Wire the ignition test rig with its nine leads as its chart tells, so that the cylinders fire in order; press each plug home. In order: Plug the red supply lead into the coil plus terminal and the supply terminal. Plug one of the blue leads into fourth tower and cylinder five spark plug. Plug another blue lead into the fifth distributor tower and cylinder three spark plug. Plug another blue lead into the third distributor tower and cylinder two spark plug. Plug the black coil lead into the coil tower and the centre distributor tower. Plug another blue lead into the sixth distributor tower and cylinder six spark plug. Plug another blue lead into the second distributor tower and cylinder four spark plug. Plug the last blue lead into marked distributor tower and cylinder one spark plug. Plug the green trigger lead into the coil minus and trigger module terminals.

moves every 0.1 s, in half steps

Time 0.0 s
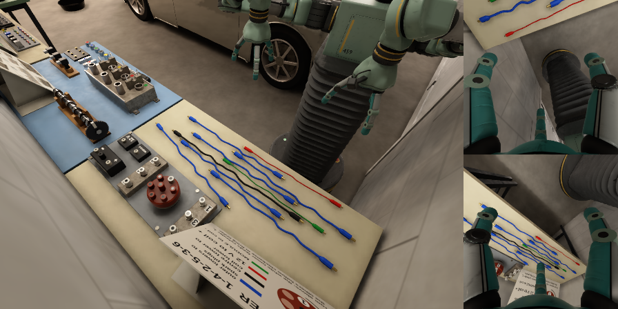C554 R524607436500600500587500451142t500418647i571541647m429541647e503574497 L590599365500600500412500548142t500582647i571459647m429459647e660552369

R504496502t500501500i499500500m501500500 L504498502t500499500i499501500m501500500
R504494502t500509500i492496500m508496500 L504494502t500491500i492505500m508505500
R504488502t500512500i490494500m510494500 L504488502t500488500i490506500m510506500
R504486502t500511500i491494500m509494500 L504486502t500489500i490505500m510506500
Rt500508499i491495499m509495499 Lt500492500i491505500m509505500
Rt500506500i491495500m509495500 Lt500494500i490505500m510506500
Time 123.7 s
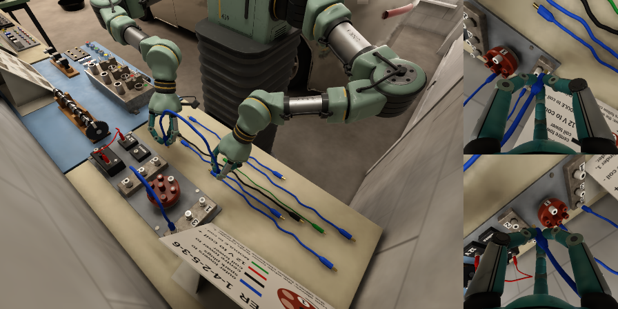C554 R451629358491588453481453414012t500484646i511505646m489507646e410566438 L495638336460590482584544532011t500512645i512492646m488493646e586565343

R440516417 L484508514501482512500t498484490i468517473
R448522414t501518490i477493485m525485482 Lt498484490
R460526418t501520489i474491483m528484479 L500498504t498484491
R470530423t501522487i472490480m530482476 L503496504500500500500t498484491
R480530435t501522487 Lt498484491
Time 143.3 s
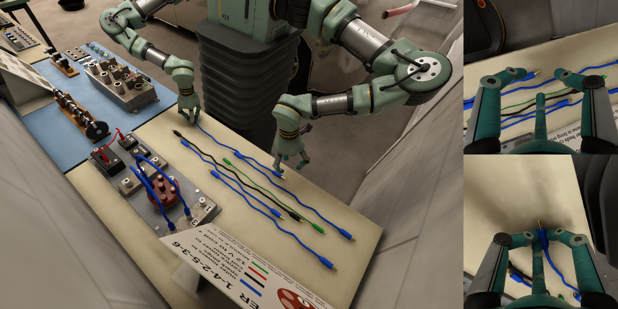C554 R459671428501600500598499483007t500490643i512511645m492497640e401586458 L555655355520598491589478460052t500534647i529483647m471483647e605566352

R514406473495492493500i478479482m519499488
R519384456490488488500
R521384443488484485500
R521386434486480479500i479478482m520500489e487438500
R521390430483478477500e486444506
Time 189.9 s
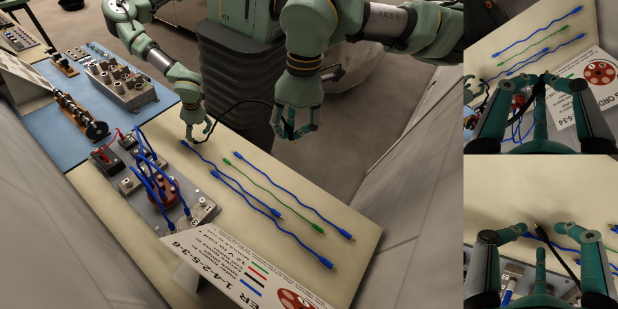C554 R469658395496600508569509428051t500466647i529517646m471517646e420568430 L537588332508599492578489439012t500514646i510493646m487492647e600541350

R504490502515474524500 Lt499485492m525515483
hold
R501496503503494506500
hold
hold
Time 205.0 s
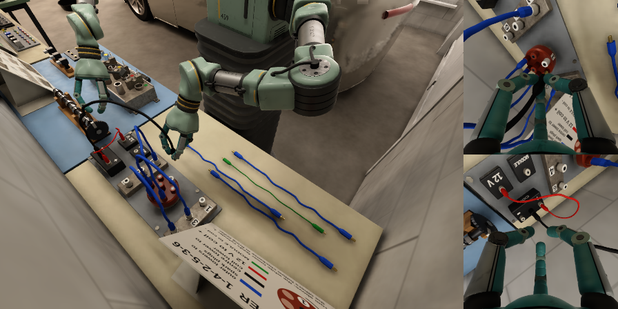C554 R395618386496582442487442419025t500480646i518510646m482510647e386554487 L460628346466588466559548565011t500514646i511493646m488492647e544561339

R577482590500498500500 L479506462499486502500t498487493
R576494592500496500500 L477510463499488502500t498487493
R568502590502490501500 L475512462499492502500t498487493
R554512582504484500500e498500555 L475514466t498487493
R536522573508474502500 L475516466499496502500t498487493
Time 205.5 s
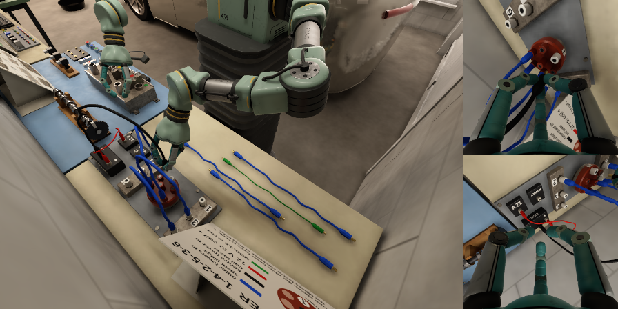C554 R408618404499582443493443418025t500480646i518510646m482510647e384554501 L454631338468587463554549568011t500514646i511493646m488492647e540564340

R518530564508468502500 L477516470t498487493
R504536556509460505500 L478516473t498487493
R497540553509458505500 L483516477t498487493
R494542551511456506500 L484514483t498487493
R492544550511456506500 L488514485t498487493e484508505
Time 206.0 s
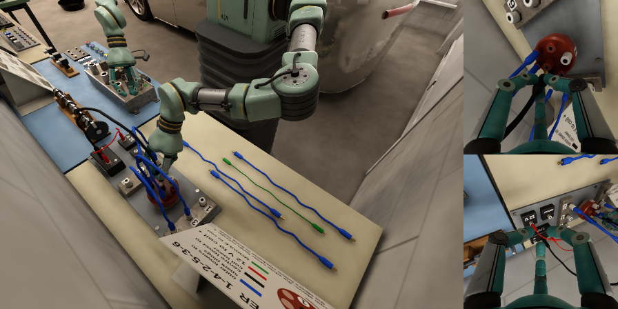C554 R409627416512586450518449416025t500480646i518510646m482510647e385555510 L450635332468587463553549569011t500514646i511493646m488492647e537567341

R492544550511454506500 L490512488t498487493
R494536542509460505500 L494510490t498487493
R499522527 Lt498487493
R502508513502488501500 L501502498t498487493
Lt498487493
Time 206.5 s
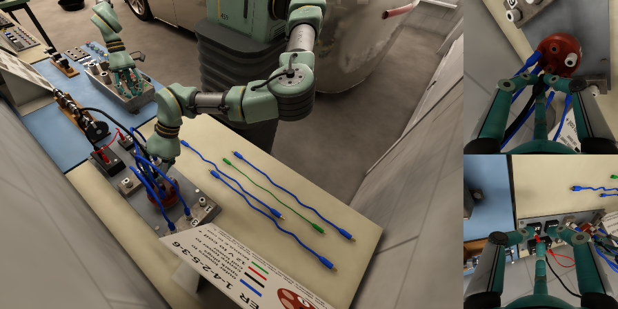C554 R408633423520588458537453420025t500480646i518510646m482510647e385557513 L448637331468587463553549569011t500514646i511493646m488492647e535568341

R502498501 Lt498487493
Lt498487493
Lt498487493
Lt498487493
Lt498487493
Lt498487493
R503498499 Lt498487493
R503498499502500501500 Lt498487493
Lt498487493
Lt498487494
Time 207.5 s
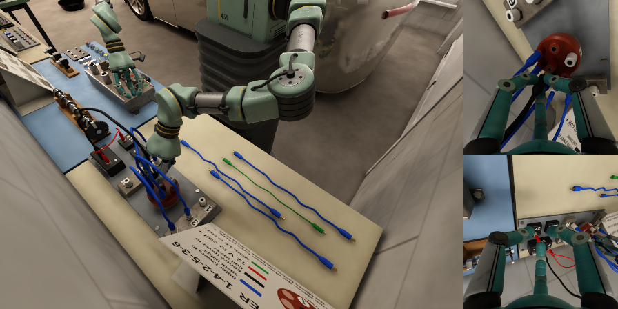C554 R408633422520589458537454419025t500480646i518510646m482510647e385557513 L448637331468587463553549569011t500514646i511493646m488492647e535568341

Lt498487494
Lt498487493
R504498502 Lt498487493
L502498501502502496500t498487493
L504498502506508492500t498487493
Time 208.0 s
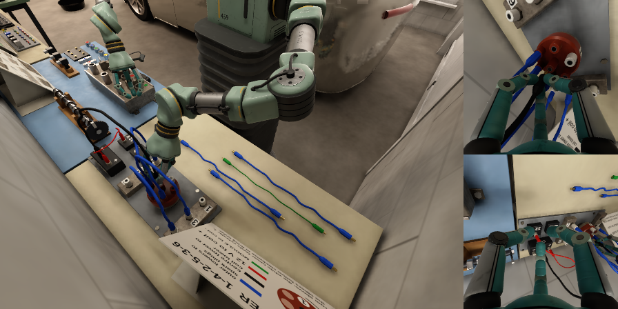C554 R408633423520589458537454419025t500480646i518510646m482510647e385557513 L448637331468587463553549569011t500514646i511493646m488492647e535568341

L504500502508510489500t498487493
L504504502507508490500t498487493
L504508502t498487493
L504510502t498487493m527515481
L504512502t498487493
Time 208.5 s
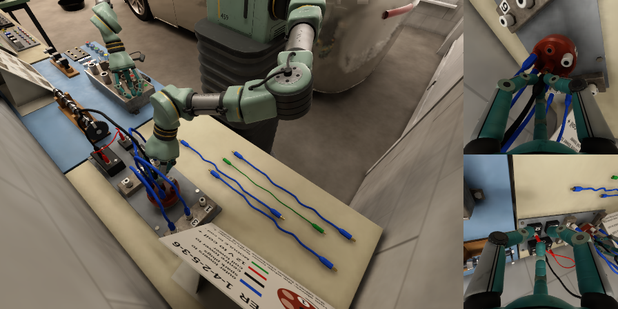C554 R408633423520589458537454419025t500480646i518510646m482510647e385557513 L449639331471590468559543568011t500514646i511493646m488492647e534567341

L504512502t498487493
L504510502t498487493
L504506502t498487493
Lt498485492i475506485m529517478
Lt498483490i473507482m531518475
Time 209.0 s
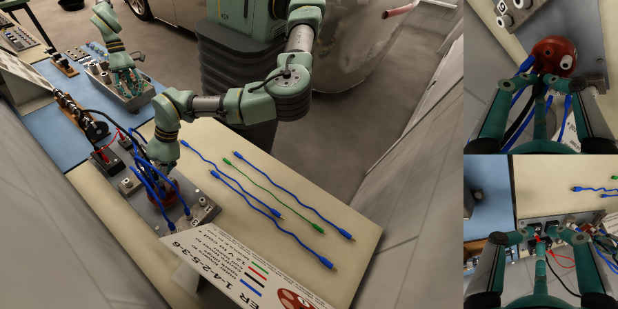C554 R408633423520589458537454419025t500480646i518510646m482510647e385557513 L449640331471590468559543568011t500513646i511493646m489492647e533568342

Lt498481489i471509480m532519474
Lt498481489m530518476
Lt498481489i471509480
L504506502t498481488i470509479m531519475
L504514502t498481488
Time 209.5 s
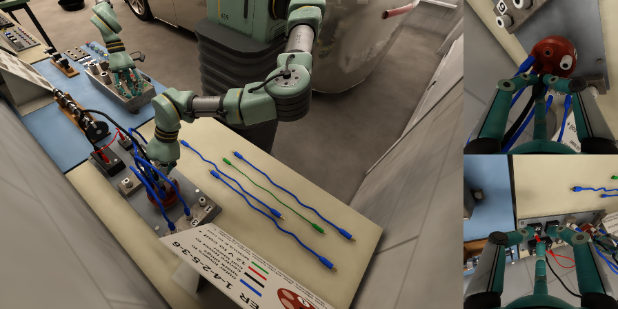C554 R408633423520589458537454419025t500480646i518510646m482510647e385557513 L449641331471590468559543568010t500513645i510493645m488492647e533569342

L504520502t498481489
L504522502t500478487i472517478
L504522502
L504528502
L504532502
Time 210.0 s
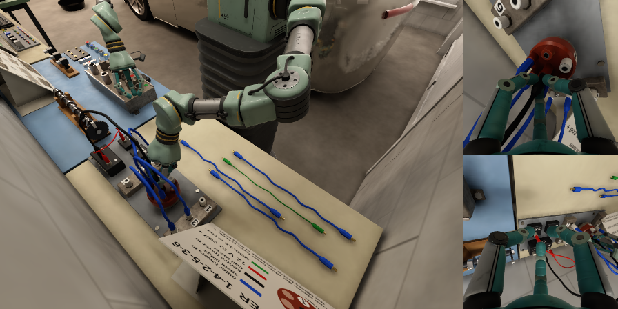C554 R408633423520589458537454419025t500480646i518510646m482510647e385557513 L449643331471590467559544568010t500512645i511494645m489490647e533570342

L504536500
L504530500
hold
hold
L504520500
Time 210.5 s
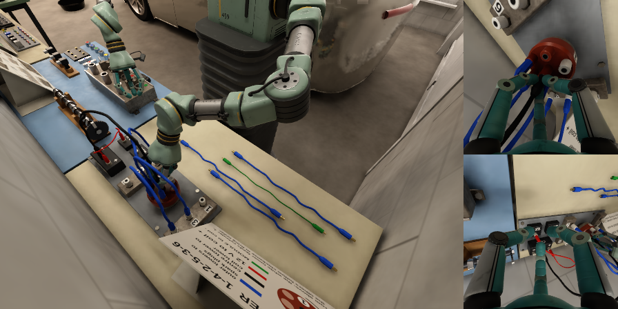C554 R408633423520589458537454419025t500480646i518510646m482510647e385557512 L449644331470590467559545568010t500511645i511494645m489490646e533572342

R503500495t500496500i503502500m497502500 L504512500
R509502491501494503500 L504504500
R518506487503488504500 L504498502
R526508484505484507500 L504496502
R531508484505484507500 L504498502
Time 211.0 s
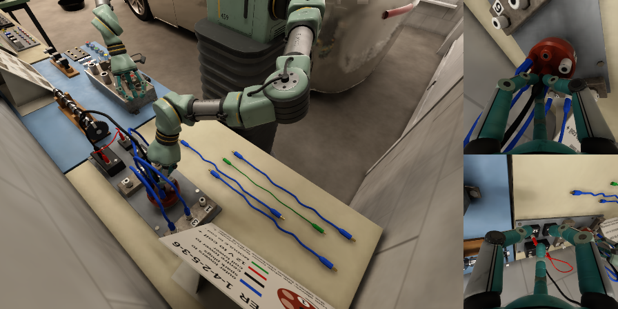C554 R410635421520590461543456421032t500476646i520512646m479512647e385557509 L449643331471590468559543568010t500512645i511494645m489491647e533571342

R532508483505484507500 L504504502
R531508484505484507500 L504508502t500479487i472515478
R532510483505482507500 Lt500485491i478512485m523516483
R530510482505482507500 L504506502t500497498i492503496m508508495
R530512482505482507500 L508492506t500505501i503497501m496501500
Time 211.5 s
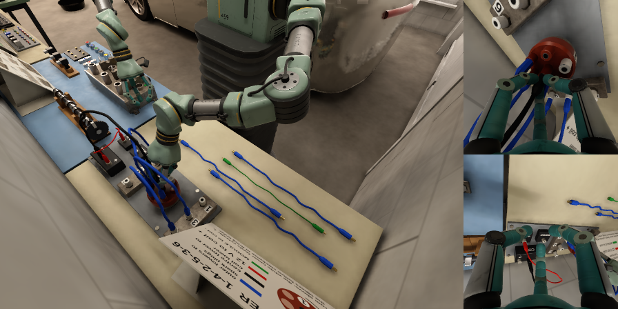C554 R416637417520592467555462426032t500476646i521512646m479512647e384557500 L449643331471590467559544568012t500513645i512494646m488490647e533571342

R528512481507482508500 L512474511t500506501i505496501m495500500
R529510484507484508500 L521454520t500506502m495501500
R531508484504484509500 L529440531t500503501m497501499
R531508484504484509500 L543438547m499501499
R531510484505482507500 L555442563t500499500m501500500
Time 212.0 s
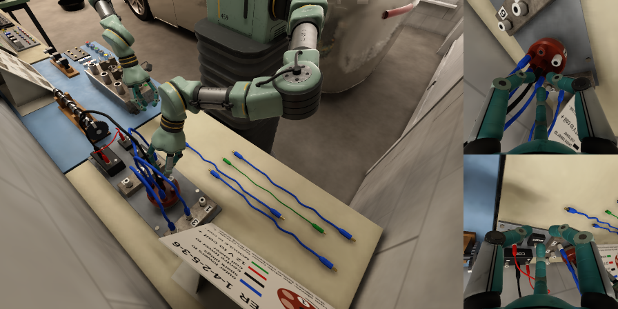C554 R422640413518595473566468432032t500476646i521512646m479512647e385557490 L454634337471590468559543568022t500519647i517490647m483491646e537565340

R529510484505482507500 L568452572499502497500i499500500e537462490
R529512484505482507500 L578464575500504496500t500504500i504498500m497497500e539464491
R530510482505484507500 L585478562501510494500t500513500i511494500m489493500e547476493
R529512484505484507500 L587492545500518491500t500515500i513493500m487493500e553486494
R529508484505484507500 L584502521502526488500i509495500
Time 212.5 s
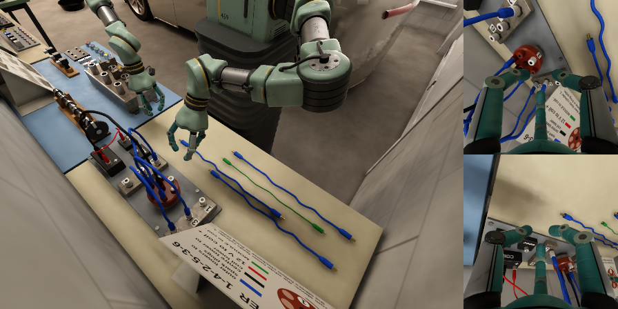C554 R428642410516596479575474439032t500476646i521512646m479512647e387558480 L470629349472591469565541563046t500531647i526485647m474485647e547559338

R529510484505482507500 L581510500502534483500m495497500
R529510484505482507500 L580516481502538479500
R529510484505482507500 L578518471502542479500
R531510484505484507500 L578520467502544479500
R529510484505484507500 L577520466502544479500
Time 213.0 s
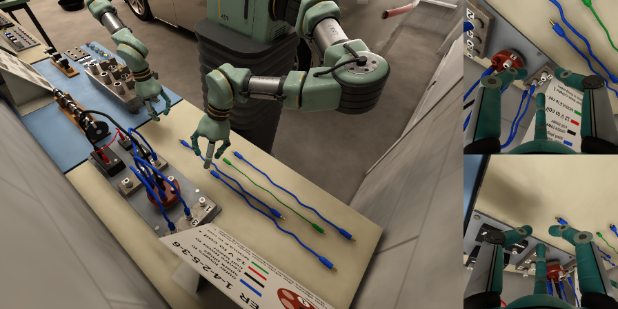C554 R433645406513598485583481448032t500476646i521512646m479512647e390558470 L487633345478595478586530542052t500534647i529483647m470483647e563559338

R529510484505484507500e522494446 L577518466500546478500
R528512485505482507500e523496447 L575518465500546478500
R528510485505482507500e524500449 L575520465500546478500
R528510485505484507500 L575520465500544478500
R528510485505484507500 L576520467501544476500
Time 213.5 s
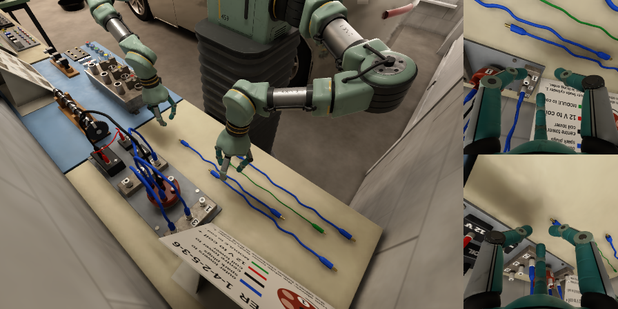C554 R439648402510599491590487458032t500476646i521512646m479512647e395558459 L503637337487598484598515512052t500534647i529483647m470483647e577560340

R528512485505484507500 L576520467501544476500
R528512485505484507500 L576520467501544476500
R528512485505484507500 L576518467500544478500
R528512485505484507500 L576518467500544478500
R528512485505484507500 L576518467502546479500
